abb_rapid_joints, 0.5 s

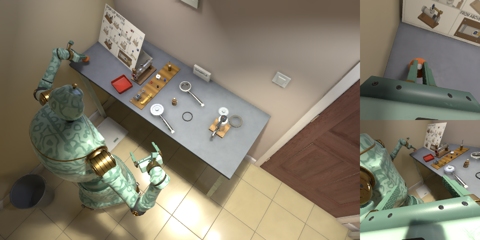R joints 6 43 55 133 -89 126 -67, 270 -299 285, 20 91 -36, 97 -24 -7, 110. L joints -7 46 45 101 -144 84 -39, 427 627 76, 70 10 -71, 13 -99 -1, 13. Torso joints 292. Base. Camera 97 -719 1456, 33 32 -89, 74 -67 3
T_ROB_R: MoveAbsJ [6.1,43.2,55.2,133.4,-89.5,125.8,-67.1], vmax, fine, tool0;
T_ROB_R: g_MoveTo 110.0;
T_ROB_L: MoveAbsJ [-7.4,46.5,45.4,100.8,-144.5,83.9,-38.7], vmax, fine, tool0;
T_ROB_L: g_MoveTo 13.3;
Set_torso [291.7];
Set_base [0.0,0.0,0.0];

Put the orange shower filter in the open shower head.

T_ROB_R: MoveAbsJ [6.2,43.3,55.2,133.4,-89.4,125.8,-67.0], vmax, fine, tool0;
T_ROB_L: MoveAbsJ [-8.5,59.2,52.3,106.1,-136.8,98.0,-39.9], vmax, fine, tool0;
T_ROB_L: g_MoveTo 9.8;
Set_base [-0.1,0.1,0.0];
